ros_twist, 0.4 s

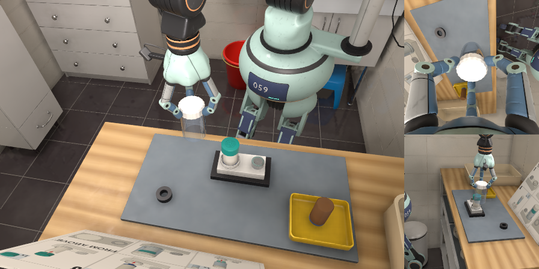R 459 -28 223, 0 1 -100, -93 36 0, 51, tips 0 -33 145, 29 17 145, -29 16 145. Base. Camera 824 263 670, -52 -38 -76, -54 84 -5

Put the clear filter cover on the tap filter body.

twist: {linear: {x: -0.052, y: 0.180, z: 0.004}, angular: {x: -0.01, y: 0.00, z: 0.41}}
gripper: {position: 0.036}
thumb: {thumb_x: 0.000, thumb_y: 0.000, thumb_z: 0.000}
index: {index_x: 0.000, index_y: 0.000, index_z: 0.000}
middle: {middle_x: 0.000, middle_y: 0.000, middle_z: 0.000}
cmd_vel: {linear: {x: 0.000, y: 0.000}, angular: {z: 0.000}}
